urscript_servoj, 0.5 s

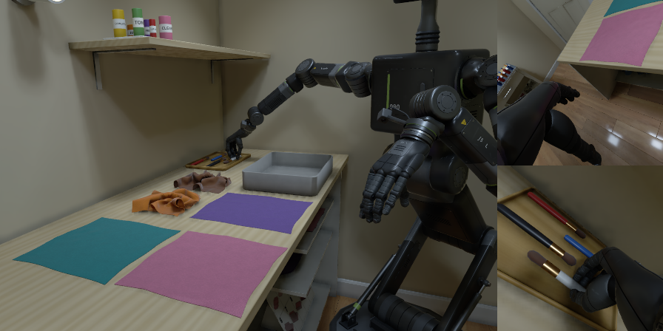R joints 51 101 -96 70 90 -16 36, 229 -798 821, 0 0 -100, 59 -81 0, 12, tips 15 32 124, 21 60 126, 4 59 125, -13 55 122, -28 56 109. L joints 30 30 -13 119 27 -101 25, 473 247 933, 0 0 -100, -100 0 0, 96, tips 15 12 123, 21 -106 124, 4 -106 125, -13 -107 122, -28 -104 102. Torso joints 294. Base. Camera 1060 687 1191, -51 -83 -24, -85 53 -2
servoj([0.8877, 1.7695, -1.6679, 1.2293, 1.5762, -0.2757, 0.6364]) # right
rq_move(223) # right
set_thumb([0.015, 0.032, 0.124]) # right
set_index([0.021, 0.060, 0.126]) # right
set_middle([0.004, 0.059, 0.125]) # right
set_ring([-0.013, 0.055, 0.122]) # right
set_little([-0.028, 0.056, 0.109]) # right
servoj([0.5284, 0.5214, -0.2248, 2.0840, 0.4718, -1.7651, 0.4356]) # left
rq_move(0) # left
set_thumb([0.015, 0.012, 0.123]) # left
set_index([0.021, -0.106, 0.124]) # left
set_middle([0.004, -0.106, 0.125]) # left
set_ring([-0.013, -0.107, 0.122]) # left
set_little([-0.028, -0.104, 0.102]) # left
set_torso([0.294])
set_base([0.000, 0.000, 0.0000])

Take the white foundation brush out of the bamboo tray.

servoj([0.8975, 1.8115, -1.6243, 1.2662, 1.5692, -0.3238, 0.6215]) # right
rq_move(255) # right
set_thumb([0.016, 0.042, 0.122]) # right
set_index([0.021, 0.054, 0.124]) # right
set_middle([0.004, 0.058, 0.124]) # right
set_ring([-0.012, 0.053, 0.122]) # right
servoj([0.5278, 0.5217, -0.2240, 2.0846, 0.4723, -1.7650, 0.4354]) # left
set_base([0.000, 0.000, -0.0001])
